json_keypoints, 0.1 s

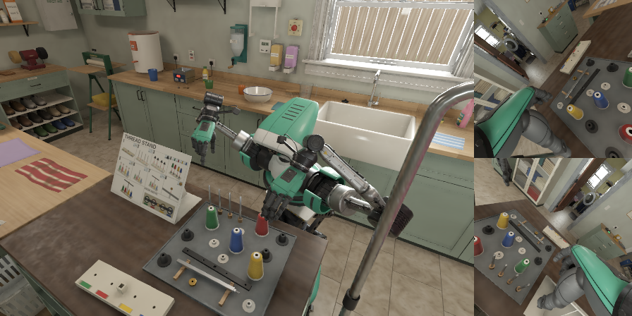R 445 -126 292, 1 1 -100, 86 51 1, 54, tips 15 -1 125, 16 94 126, 6 43 75, -10 40 66, -21 39 60. L 425 231 275, 0 0 -100, -100 0 0, 96, tips 15 12 123, 21 -106 124, 4 -106 125, -13 -107 122, -28 -104 102. Base. Camera 903 604 826, -54 -65 -53, -77 64 1
{"right": {"points": [444.1, -126.6, 412.3, 413.0, -144.7, 291.9, 477.0, -106.7, 292.7], "thumb": [15.3, -1.1, 124.7], "index": [15.5, 93.5, 125.6], "middle": [5.9, 43.2, 74.5], "ring": [-10.0, 40.1, 66.4], "little": [-21.2, 39.0, 59.8]}, "left": {"points": [425.1, 230.6, 395.4, 367.0, 230.6, 275.4, 483.0, 230.5, 275.3], "thumb": [15.0, 12.0, 123.1], "index": [21.1, -105.7, 124.2], "middle": [4.0, -106.2, 125.3], "ring": [-12.5, -106.9, 121.5], "little": [-28.1, -104.4, 102.2]}, "base": [0.0, 0.0, 0.000]}

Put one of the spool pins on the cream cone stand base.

{"right": {"points": [444.5, -126.6, 358.1, 419.3, -140.9, 237.8, 471.5, -110.4, 238.4], "thumb": [15.3, 9.5, 124.7], "index": [15.5, 82.0, 125.5], "ring": [-10.1, 40.3, 66.4], "little": [-20.9, 39.1, 59.8]}, "left": {"points": [425.0, 230.5, 395.4, 366.9, 230.5, 275.4, 482.9, 230.5, 275.4]}}
